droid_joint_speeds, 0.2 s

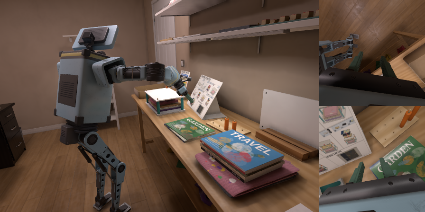R joints 28 94 -24 114 52 -71 89, 420 -594 160, 33 -47 -82, -82 -57 -1, 46. L joints 106 66 -65 126 104 -107 -29, 361 299 292, 0 -2 -100, 100 -2 0, 50. Torso joints 468. Base. Camera -669 -1200 535, 73 61 -31, 62 -78 -7

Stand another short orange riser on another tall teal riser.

[-0.09, 0.37, -0.46, -0.42, 0.18, 0.56, 0.26, 0.58, 0.00, 0.00, 0.00, 0.00, 0.00, 0.00, 0.01, 0.54, 0.000, 0.000, 0.000, 0.00]
